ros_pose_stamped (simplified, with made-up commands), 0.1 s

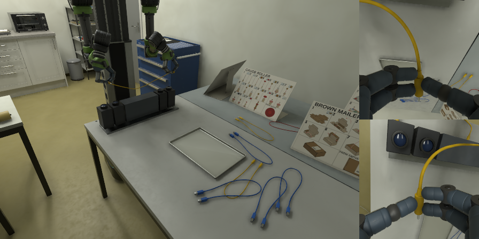R 438 -221 1039, 2 23 -97, -40 89 20, 4, tips 0 -11 128, 12 11 131, -12 10 131. L 425 204 1026, 42 1 -91, -11 99 -4, 4, tips 0 11 128, 12 -10 131, -12 -11 130. Base. Camera 1588 -493 1479, -72 47 -51, 54 84 3
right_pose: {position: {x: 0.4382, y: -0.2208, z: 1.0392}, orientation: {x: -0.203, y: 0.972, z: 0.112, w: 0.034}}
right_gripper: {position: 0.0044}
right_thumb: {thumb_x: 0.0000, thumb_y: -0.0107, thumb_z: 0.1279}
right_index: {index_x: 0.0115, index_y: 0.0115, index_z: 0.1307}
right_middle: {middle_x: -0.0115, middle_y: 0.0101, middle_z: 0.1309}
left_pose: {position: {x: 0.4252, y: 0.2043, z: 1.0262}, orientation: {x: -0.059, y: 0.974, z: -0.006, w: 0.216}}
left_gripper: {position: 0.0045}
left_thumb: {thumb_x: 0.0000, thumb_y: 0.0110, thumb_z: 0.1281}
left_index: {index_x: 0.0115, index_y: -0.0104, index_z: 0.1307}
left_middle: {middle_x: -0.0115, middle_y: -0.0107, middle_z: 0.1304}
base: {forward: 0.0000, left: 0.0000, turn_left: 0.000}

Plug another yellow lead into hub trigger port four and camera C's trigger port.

right_pose: {position: {x: 0.4402, y: -0.2215, z: 1.0385}, orientation: {x: -0.202, y: 0.972, z: 0.112, w: 0.034}}
right_gripper: {position: 0.0000}
right_thumb: {thumb_x: 0.0000, thumb_y: -0.0080, thumb_z: 0.1269}
right_index: {index_x: 0.0115, index_y: 0.0084, index_z: 0.1292}
right_middle: {middle_x: -0.0115, middle_y: 0.0080, middle_z: 0.1295}
left_pose: {position: {x: 0.4271, y: 0.2036, z: 1.0256}, orientation: {x: -0.059, y: 0.975, z: -0.006, w: 0.215}}
left_gripper: {position: 0.0000}
left_thumb: {thumb_x: 0.0000, thumb_y: 0.0066, thumb_z: 0.1260}
left_index: {index_x: 0.0115, index_y: -0.0070, index_z: 0.1284}
left_middle: {middle_x: -0.0115, middle_y: -0.0062, middle_z: 0.1282}
base: {forward: -0.0516, left: -0.0089, turn_left: -0.002}
